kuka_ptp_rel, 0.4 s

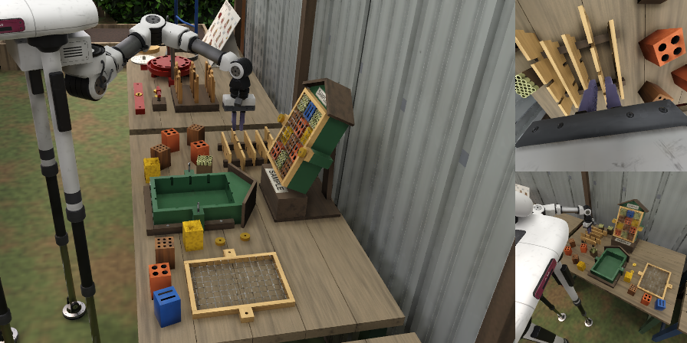R joints -35 105 101 101 76 77 48, 735 -123 889, -1 0 -100, -93 36 1, 16. Torso joints 618. Base. Camera -198 -1605 1730, 49 71 -51, 84 -54 6

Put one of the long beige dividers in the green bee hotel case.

PTP_REL {A1 1.58, A2 -0.89, A3 0.59, A4 -1.88, A5 0.27, A6 -0.25, A7 -0.40}
